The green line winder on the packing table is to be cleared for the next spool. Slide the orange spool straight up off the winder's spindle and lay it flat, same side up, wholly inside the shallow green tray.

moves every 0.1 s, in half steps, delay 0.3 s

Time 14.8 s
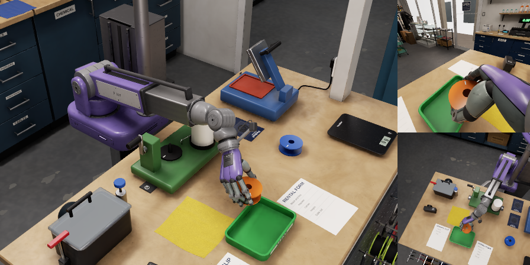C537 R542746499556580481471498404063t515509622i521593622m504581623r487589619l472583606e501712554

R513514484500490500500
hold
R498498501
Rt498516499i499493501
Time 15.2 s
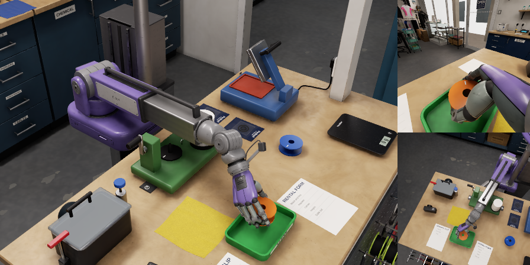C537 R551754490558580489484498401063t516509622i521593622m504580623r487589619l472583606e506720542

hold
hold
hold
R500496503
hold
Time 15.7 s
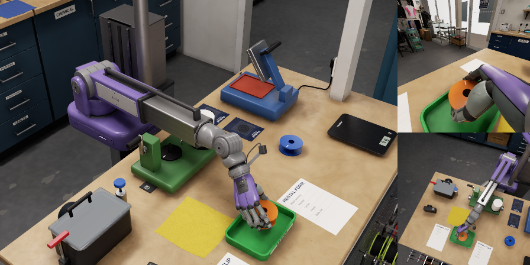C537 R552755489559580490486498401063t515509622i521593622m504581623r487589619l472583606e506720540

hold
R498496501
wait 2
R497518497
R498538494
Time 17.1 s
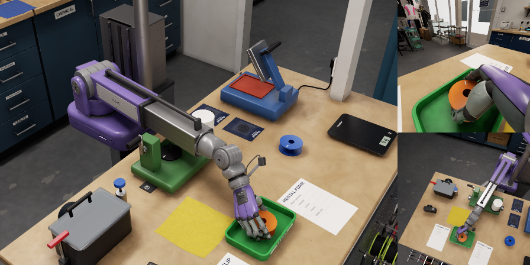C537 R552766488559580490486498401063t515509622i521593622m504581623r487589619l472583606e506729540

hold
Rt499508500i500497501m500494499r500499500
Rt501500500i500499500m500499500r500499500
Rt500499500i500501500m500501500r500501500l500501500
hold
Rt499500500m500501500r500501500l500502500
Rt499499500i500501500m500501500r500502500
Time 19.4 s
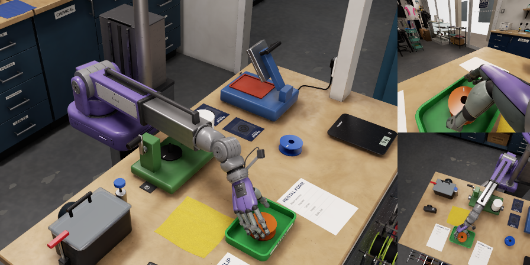C537 R550757489559580490486498401093t515490622i521603619m504605623r487606619l472602598e505723540

R475458505
R488478502
hold
hold
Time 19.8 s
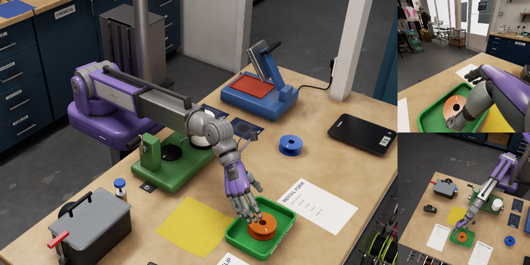C537 R544743489559580490486498401093t515490622i521603619m504605623r487606619l472602598e499710541

R498500501
hold
hold
hold
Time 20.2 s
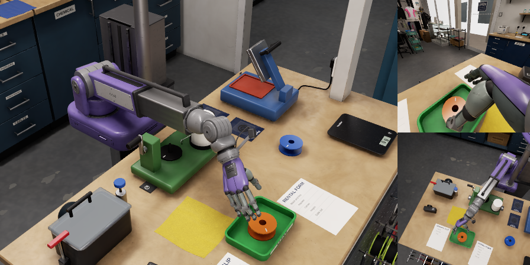C537 R543741490559580490486498401093t515490622i521603619m504605623r487606619l472602598e498708541

hold
hold
hold
hold
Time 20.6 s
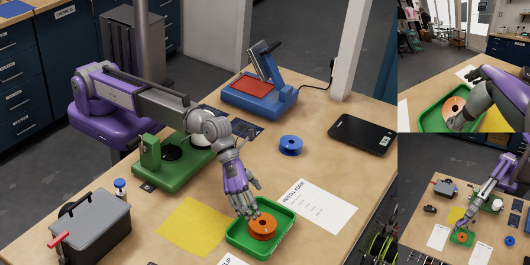C537 R543741490559580490486498401093t515490622i521603619m504605623r487606619l472602598e498708541

hold
hold
hold
hold
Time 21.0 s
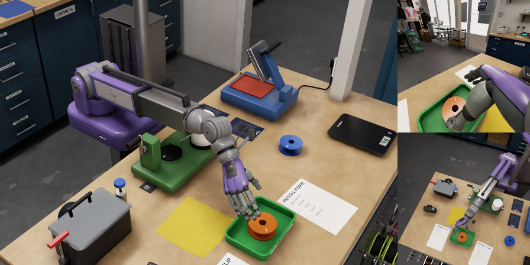C537 R543741490559580490486498401093t515490622i521603619m504605623r487606619l472602598e498708541

done
